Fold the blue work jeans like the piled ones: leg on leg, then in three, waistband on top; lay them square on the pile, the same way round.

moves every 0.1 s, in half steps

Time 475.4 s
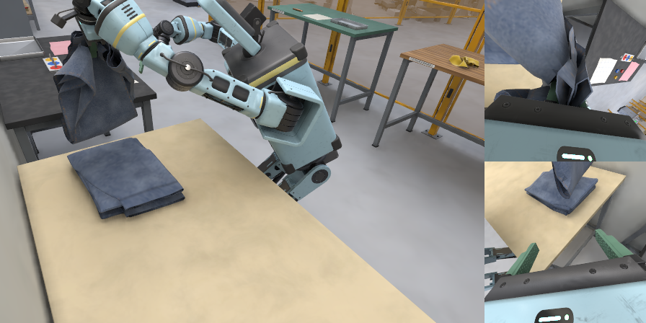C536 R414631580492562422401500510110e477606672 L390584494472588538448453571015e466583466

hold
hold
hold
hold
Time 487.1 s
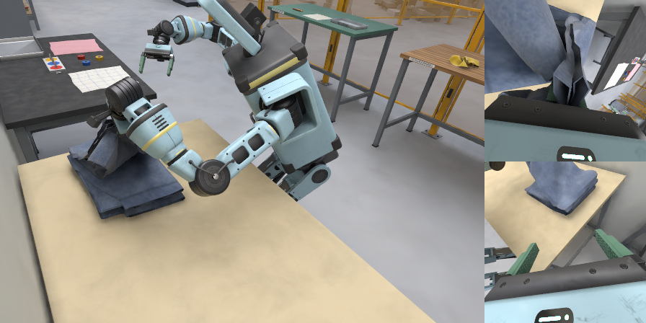C536 R414631580492562422401500510110e477606672 L413634462465581547452442566015e488639418

L505520493494500497500
L506522492494500497500
L506526489494500497500e506514500
L506528489493500495500e506514500
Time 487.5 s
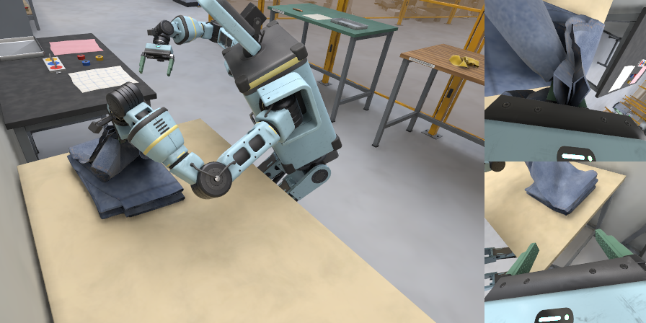C536 R414631580492562422401500510110e477606672 L414640460467584544450446568015e489641417

L508530488493500495500
L511530485493500495500
L512532484493500495500
L512532484494500497500
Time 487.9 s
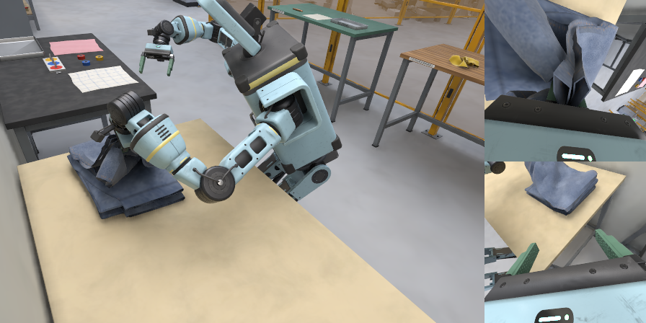C536 R414631580492562422401500510110e477606672 L416647458470587540448450570015e492643416

L511532482494502497500
L511532482
L511530482496500498500
L511528482
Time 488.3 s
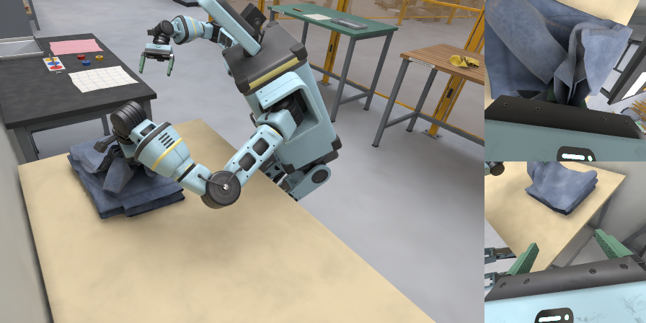C536 R414631580492562422401500510110e477606672 L419654454472588538448453571015e496646414

L511524485499500499500
L509522486
L506518489
L505510493
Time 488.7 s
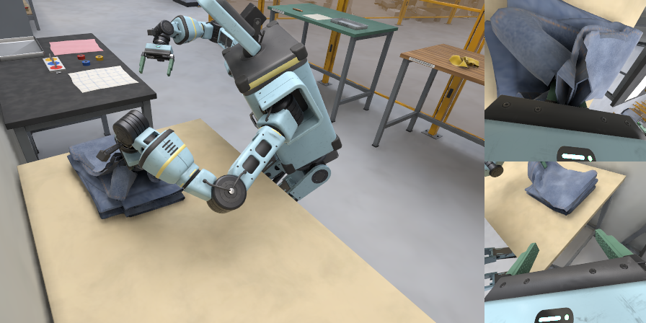C536 R414631580492562422401500510110e477606672 L420658451472588538448453571015e500648412

hold
hold
hold
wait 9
L501508499
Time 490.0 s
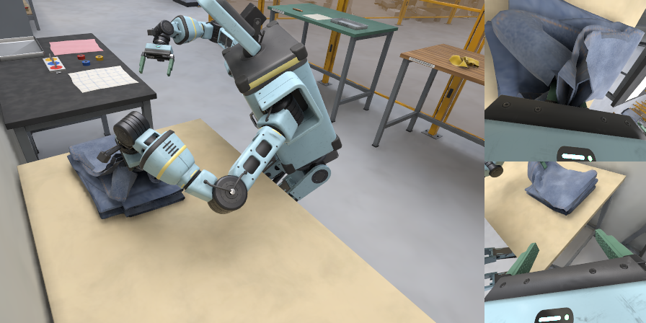C536 R414631580492562422401500510110e477606672 L421659451472588538448453571015e500648412

L502516496
L503522494
L503524494
L506524495
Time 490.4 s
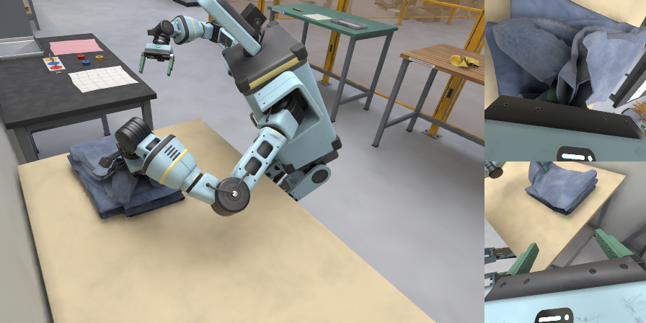C536 R414631580492562422401500510110e477606672 L421663450472588538448453571015e502649411

L506526495
L505524493
L505522493499500499500
L505520493504500502500
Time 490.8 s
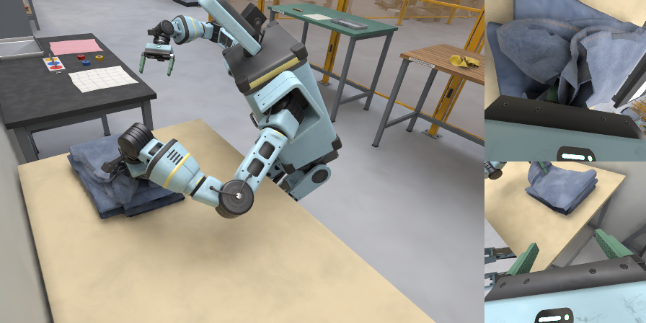C536 R415631581492562422401500510110e477606672 L422666449471587540449451570016e505651410

L505518493508500506500
L505518490512500508500
L505516490514500509500
L503516489515498511500
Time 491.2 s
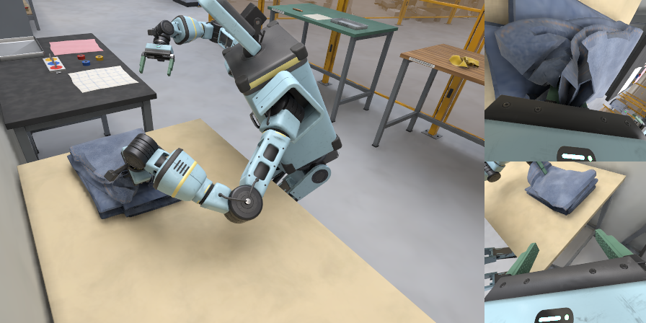C536 R415631581492562422401500510110e477606672 L423666449463579549454438564016e511654409

L503516489514498509500
L502516487512500508500
L502516487511500506500
L502516487510498505500
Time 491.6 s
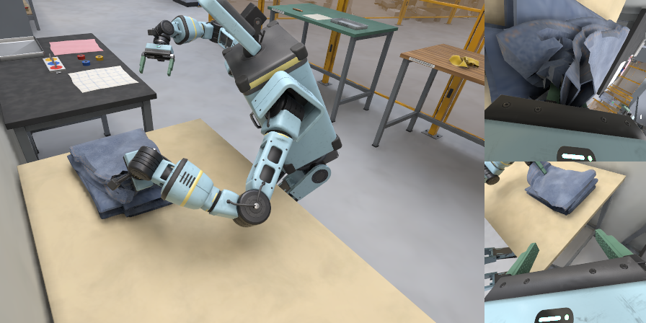C536 R415631581492562422401500510110e477606672 L423667448457569558460428557016e517657408

L499516487507498505500
hold
hold
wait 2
L499514490497498497500
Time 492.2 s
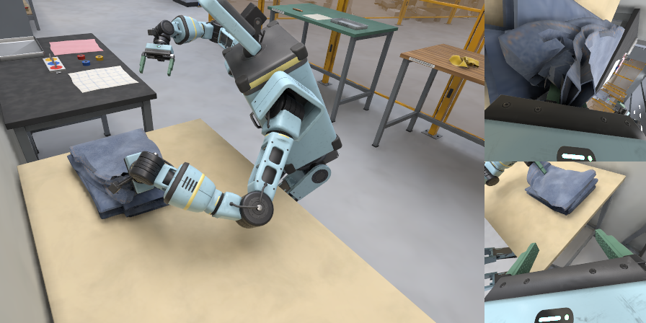C536 R415631581492562422401500510110e477606672 L423667448456566561462425554016e519658408

L500506492500498497500
L499500493501498499500e500506503
L497494494501498501500
L499492496504498504500
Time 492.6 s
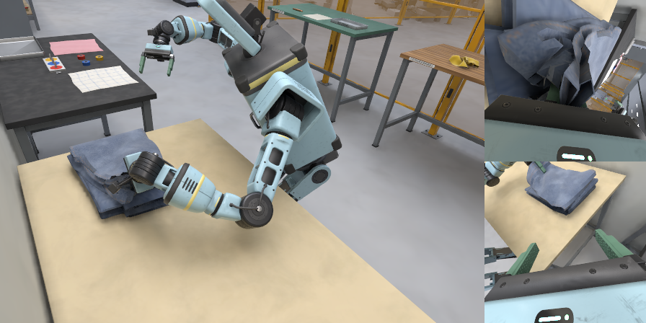C536 R414631580492562422401500510110e477607672 L423665447455565562462424553016e519659409

L499492496508496506500
L499494493510496508500
L500496494510498508500
L499498496508498506500
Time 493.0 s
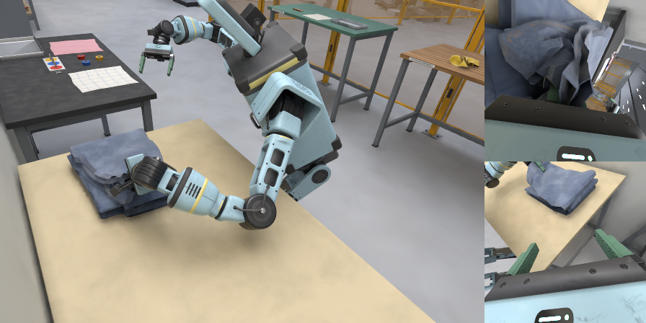C536 R414631580492562422401500510110e477607672 L424664447451559565465419547015e521661409

L499500496
hold
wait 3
R500500500
R500500503
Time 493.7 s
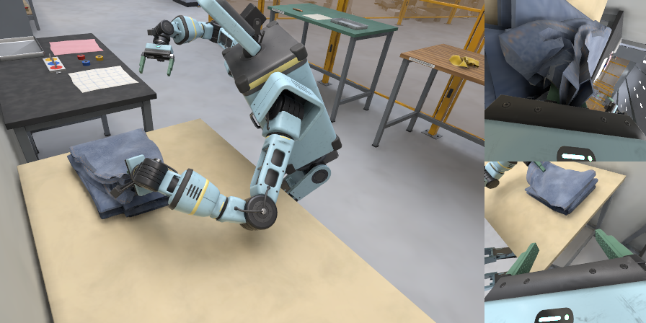C536 R414631581492562422401500510110e477607672 L423664447450557566466418546015e522661409

R500500506501502499500
R501500507502504496500
R500500508503506494500
R499500511503506494500
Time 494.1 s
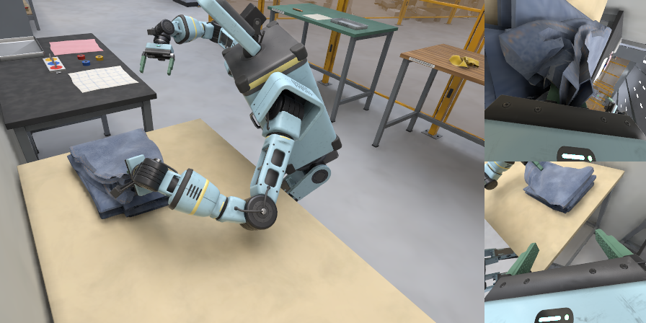C536 R415631582491563423401502513110e478607672 L423664447450557566466418546015e522661409

R501498516503506494500e508494503
R502498517502508493500e513490505
R502500520503510492500e514494506
R502500523505510490500e515498508
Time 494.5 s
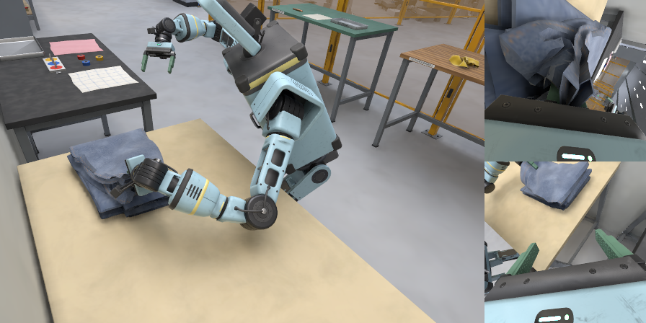C536 R415631587490565425402508520110e481605674 L423664447450557566466418546015e522661409

R503500524503510489500e514498506
R503500524503512489500e514498506
R503500527503514489500e517498506
R506500530503514486500e518500508
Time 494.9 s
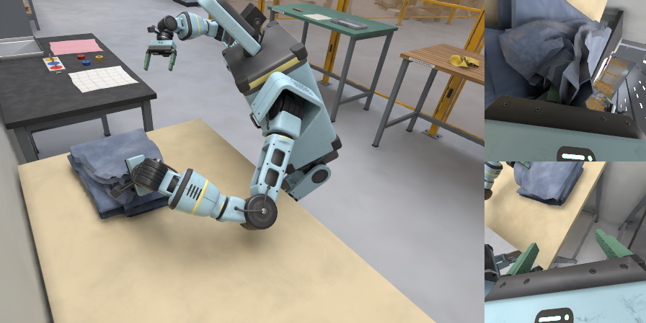C536 R416631592489568427406516529110e484605675 L423664447450557566466418546015e522661409

R506500530502514485500e518502508
R506502530502516485500e518504508
R507502531502518485500e521506508
R510502532504518483500e517506506
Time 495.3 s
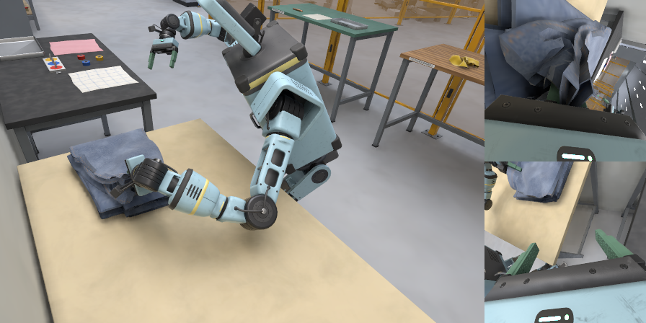C536 R418631599488570429413526541110e488606677 L423664447450557566466418546015e522661409

R510502532502518482500e517510506
R508504530501518480500e517510506
R510506529498518480500e518514505
R513506526498518480500e515516505
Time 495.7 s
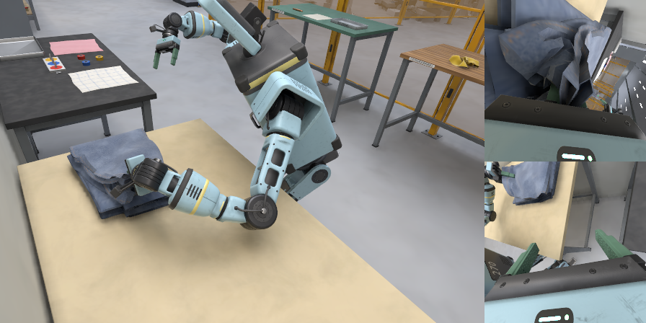C536 R420632605489571431422537551110e492608679 L423664447450557566466418546015e522661409

R514508525500518479500e513518505
R515508522500518479500
R513508518498518477500
R513510515497516476500
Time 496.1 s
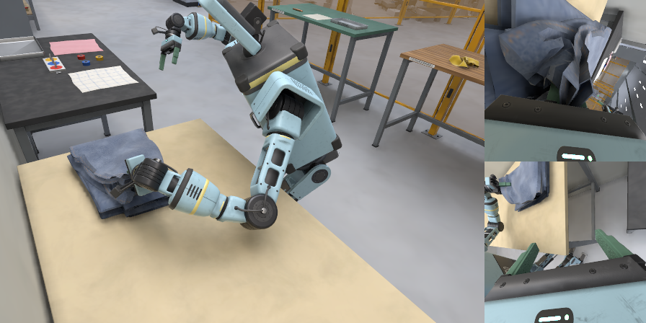C536 R423634610492572431439551561110e495613680 L423664447450557566466418546015e522661410

R514510512498516474500e506516500
R514510509500516476500e499530499 Le500504500
R514510503500514476500e494534497
R516512499499514472500e492536497
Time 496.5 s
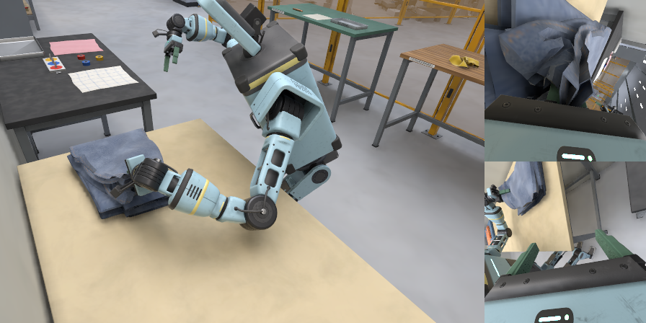C536 R426636612496572431453560565110e495616680 L424664447450557566466418546015e522661409

R517518495499516466500e486540494
R513512491500514467500e482534492
R509510489501510475500e482526492
R506512486501508477500e481528491
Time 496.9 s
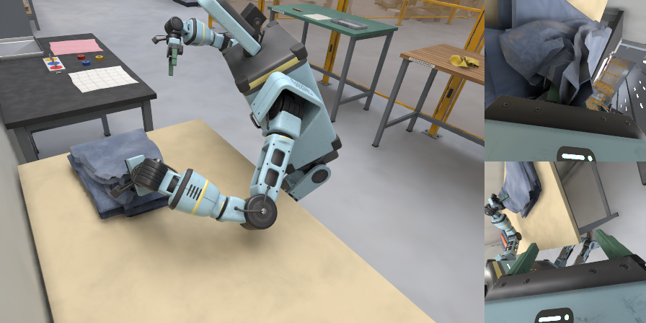C536 R428638610506572431474568568110e492624678 L423664447451557566466418546015e522661410

R502512479501506480500e475530487
R493512471499504484500e464530481
R486512461499502487500e456534475
R480512451498500491500e452536471
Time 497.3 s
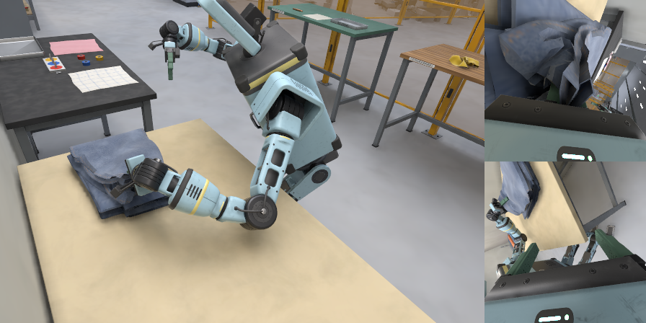C536 R427641602512570430483571569110e485630674 L423664447450557566466418546015e522661410

R473514438496498496500e445534463
R468512423496494498500e438532456
R465508411497492503500e430524447
R465504402497490506500e428518441
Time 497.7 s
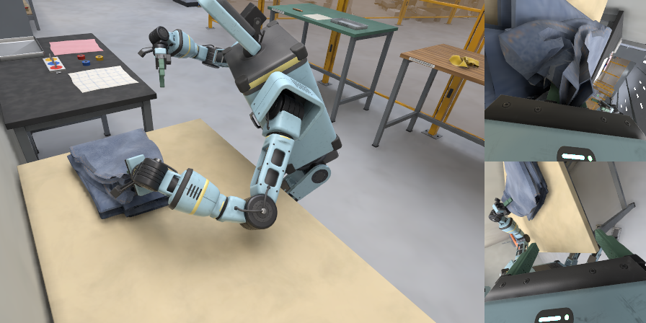C536 R420643585516569429480572566110e471637665 L423664447450557566466418546015e522661410

R468500394500488508500e428510436
R474496388502486511500e427498431
R480490386504486513500e430486429
R487486388505486514500e436480426
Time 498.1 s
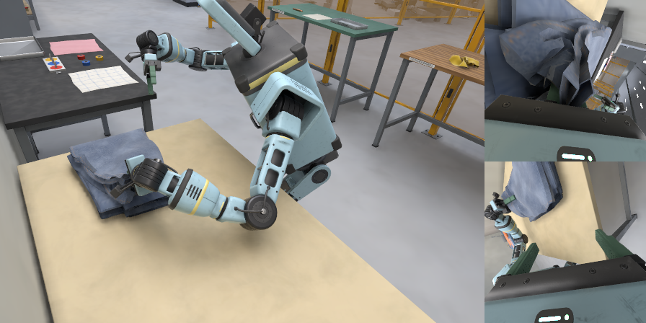C536 R415642561518572433468569565110e455637650 L423664447451557566466418546015e522662410

R491484389508486517500e441472426
R497484395509486519500e447464427
R501484400510486520500e454458428
R505482404512486522500e460452429
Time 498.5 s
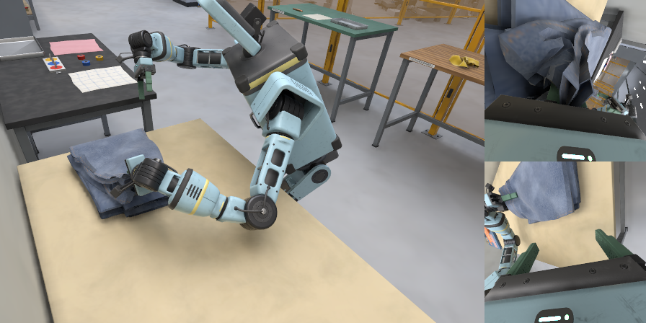C536 R414639538515579441451558565110e443629633 L423664447451557566466418546015e522661410

R508484411513488523500e465448429
R510484418513490523500e473448435
R509486424513490523500e479450435
R509488432513490523500e484448441
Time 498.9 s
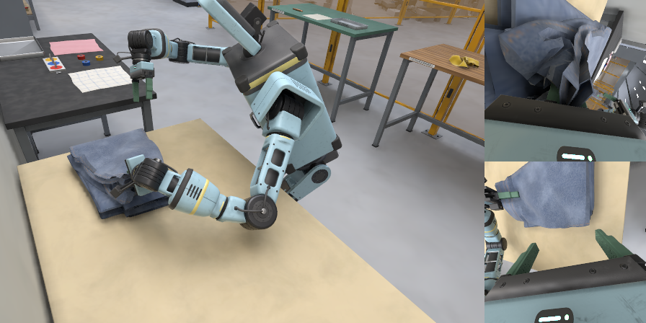C536 R416636521505587450437541566110e437618618 L423664447450557566466418546015e522661410

R509488438513492523500e490446447
R510488445513492523500e494450449
R507490451512494522500e498452453
R506492456510494520500e501456456
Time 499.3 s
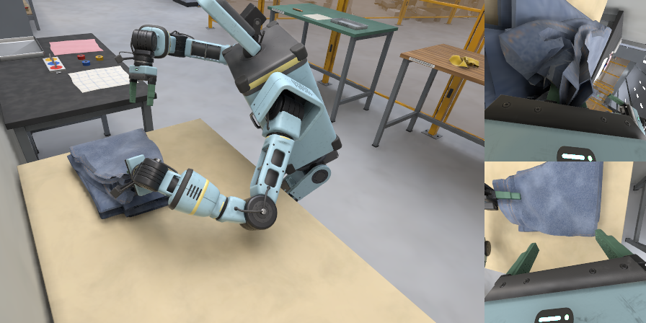C536 R418634511494590458429526565110e435607607 L423664447450557566466418546015e522661410

R506494462510494520500e502460458
R504494466510496517500e505462461
R503494473509496516500e506466468
R501492477506496516500e506472473
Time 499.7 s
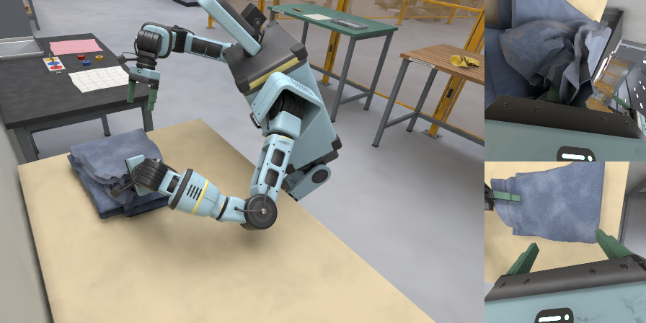C536 R419632503483592464424511564110e436599598 L423664447450557566466418546015e522661410

R501496480506498513500e505478476
R501494483504498510500e505478479
R501498489504498507500e505484487
R500498492503500506500
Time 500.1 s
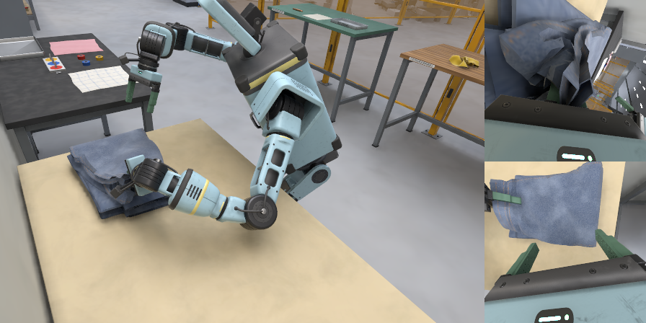C536 R419631500476592468422501562110e437594594 L423664447450557566466418546015e522661410

R500500494501500504500
hold
R500500500
hold
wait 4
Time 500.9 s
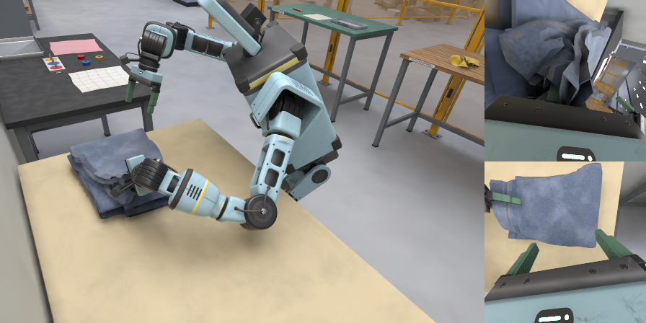C536 R419631499475591468422500562110e437594594 L423664447450557566466418546015e522661410

R501510486501502499494
R503522473503504497485
R503530465503504497500
R502532460503504497490
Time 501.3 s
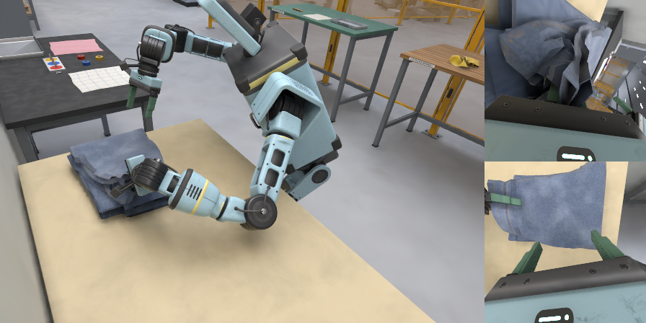C536 R419635495475592470423500564095e437595588 L423664447450557566466418546015e522661410

R503536459504506496500
R502540458504506496489
R501540459504506496500
R500542462504508496489e511514455
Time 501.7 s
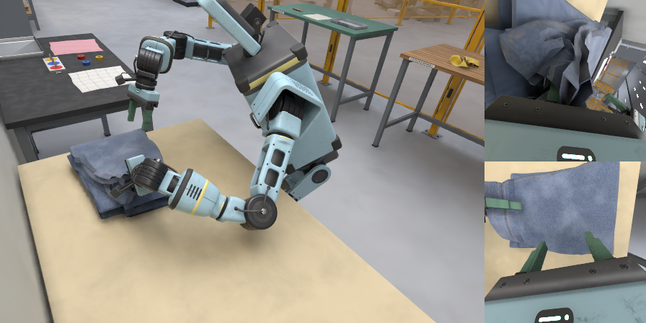C536 R420643486477594474426501567074e439599577 L423664447450557566466418546015e522661410

R502544466504508496500e512510457
R500544470503508497496e509516462
R498544477503506497500
R497544481503504497500
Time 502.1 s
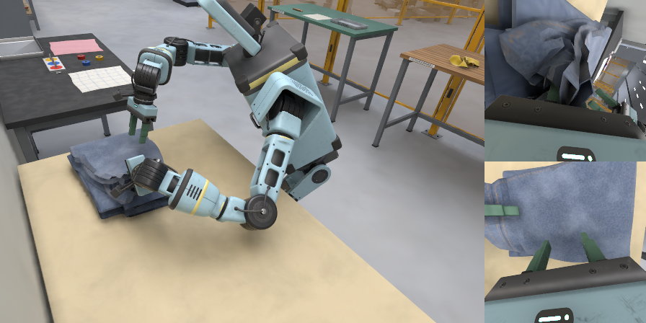C536 R420651480478595478430500571059e441603569 L423664447450557566466418546015e522661410

R497542484503504497500
R498540486501504499497
R498536489501504499500
R498534491501504499500
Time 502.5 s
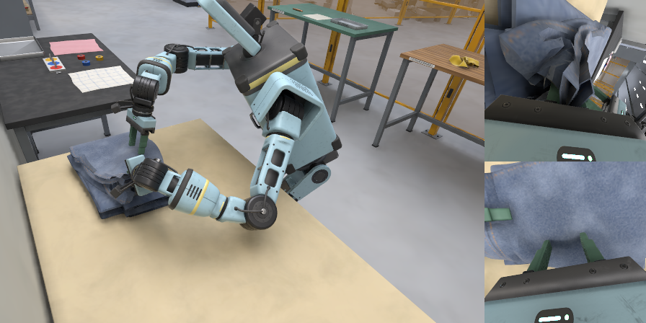C536 R420661477479596480432500574056e442608565 L423664447450557566466418546015e522661410

R497530494501504499500
R499524496501502499497
R499514499500502500500
R499506499
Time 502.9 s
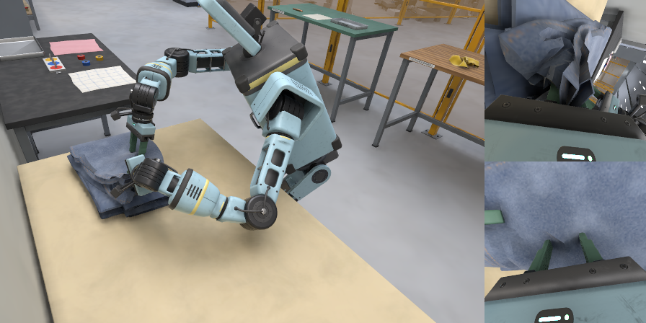C536 R419666476479596482434500575053e443611563 L424664447450557566466418546015e522661410

hold
hold
R499506499
R499508499500500500503 L497498497503498500514
L497494500503498500509
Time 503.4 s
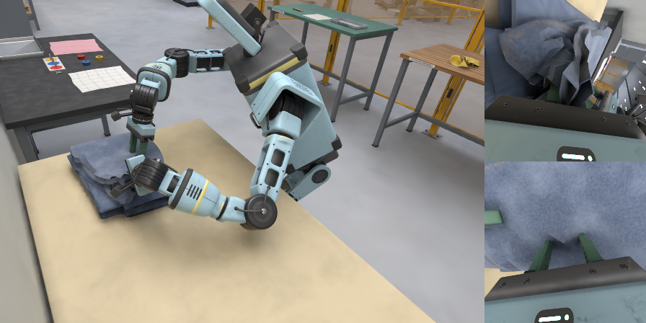C536 R419667476479596481434500575055e443611563 L423664447450557566466418545015e522662410

R500504500 L496490501501498501525
R500504500500500500497 L496488504
L494486505500500500516
R499502499 L494486505501500501500
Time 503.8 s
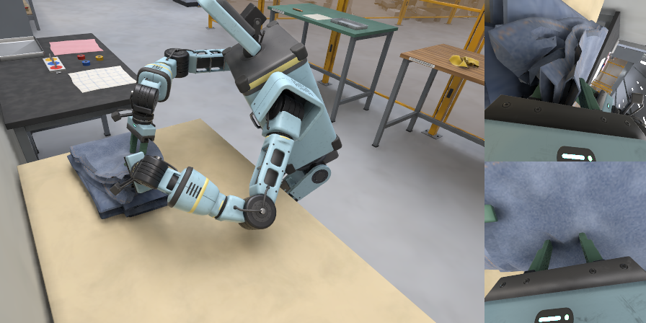C536 R419667476479596481434500575053e443611563 L423662448449556566466417544047e521661410

L494488503
L492490500501498501500
L487492495
R499502499500500500503 L483496491500496500500
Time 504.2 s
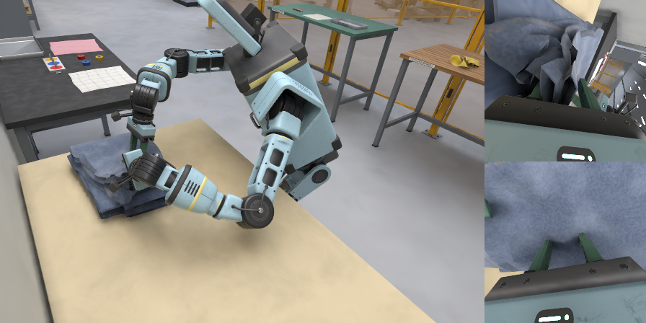C536 R419667476479596482434500575053e443611563 L421659448448555566466416543050e519661410

L481498485500494500500
L480500483500494500500
R500502500500500500497 L477500483500494500500
L475500482500494500500
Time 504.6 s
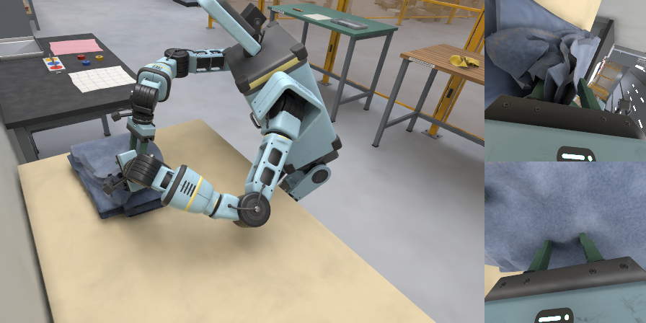C536 R419667476479596481434500575053e443611563 L417659445446555564464416541050e516660410

L477500480499492501500
L477500480499492501500
L477500480499492501500
L477500480499492501500
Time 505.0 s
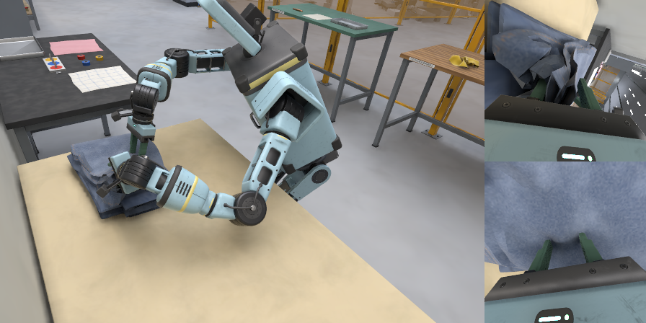C536 R419667476479596481434500575053e443611563 L413659442444555562463416540050e514659411

R499502499501500499503 L477500480499492501500
L477500480499492501500
R500502500500500500500 L477500480499492501500
R500502500500500500497 L485500487
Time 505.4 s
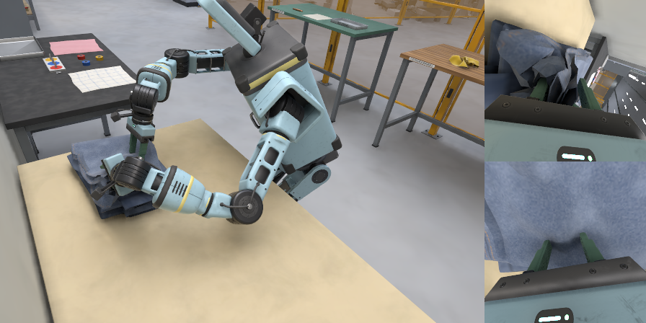C536 R419667476480596482434500575056e443611563 L408659439440554559461416538050e511659412

hold
hold
R500500500
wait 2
R500492500500500500503 L500504494500498500480
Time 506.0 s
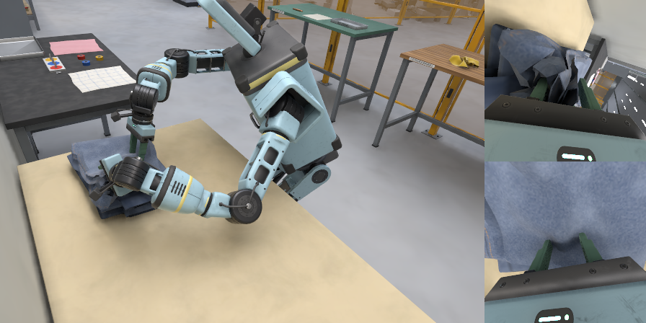C536 R419667476480596482434500575053e443611563 L407659438440554558461416538050e511658412

R500482500 L505510493500498500465
R502478496500500500497 L507512493499500501500
R503478494500500500524 L506510495499500501490
R503482494e504482496 L503510494499500501491
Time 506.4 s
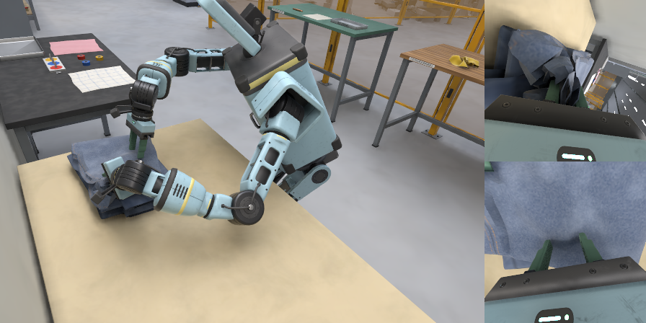C536 R420663476479596482434500575053e443609562 L408661437440554558461416538020e513659412

R502486496 L502510493500500500490
L502508493500498500492
R501500499 L500504497500498500492
L500502497499500501492
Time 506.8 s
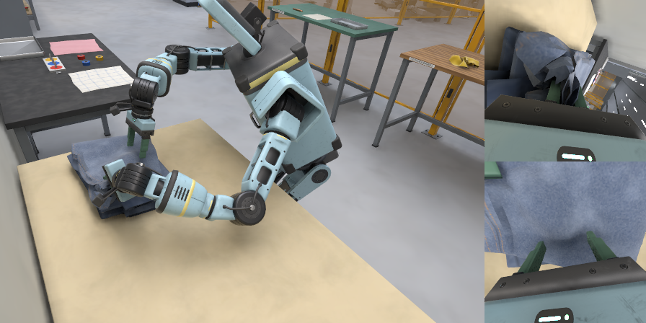C536 R420661475479596482434500575080e444607562 L409663437439554558461416537016e514659412

hold
L501502499499498499500
L504500502499494499500
L508502503499492501500
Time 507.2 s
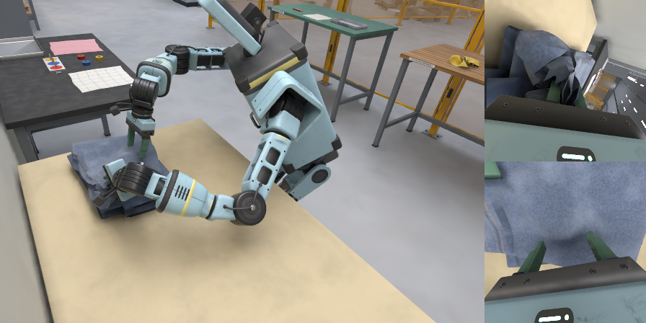C536 R420661475479596482434500575080e444607562 L409663437439555557460416537015e514660411

L513502505499492501500
L518502508500490500500
L519502512500488500500
L521500514500488500500
